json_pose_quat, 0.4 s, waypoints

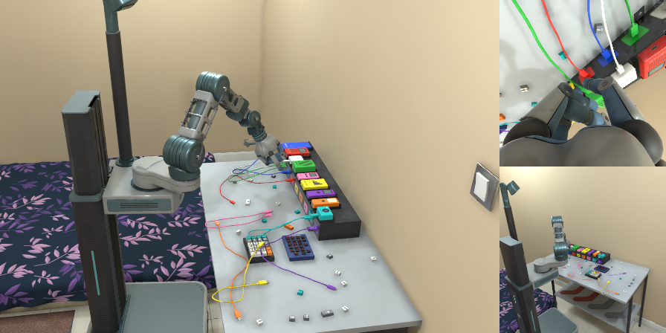R 570 231 110, 50 8 -86, 85 15 51, 0, tips 0 21 128, 13 0 160, 0 -19 95, -14 0 161. Base. Camera 322 -1707 1115, 6 89 -46, 100 -6 2
{"arm": {"position": [0.570, 0.231, 0.110], "rotation": [0.169, 0.622, 0.738, 0.200], "gripper": 0.000, "thumb": [0.000, 0.021, 0.128], "index": [0.013, 0.000, 0.160], "middle": [0.000, -0.019, 0.095], "ring": [-0.014, 0.000, 0.161]}, "base": [0.000, 0.000, 0.000]}

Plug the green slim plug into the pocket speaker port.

{"arm": {"position": [0.591, 0.233, 0.104], "rotation": [0.178, 0.613, 0.747, 0.188], "thumb": [0.000, 0.027, 0.122], "index": [-0.005, 0.000, 0.151], "middle": [0.000, -0.023, 0.098], "ring": [0.003, 0.000, 0.153]}}
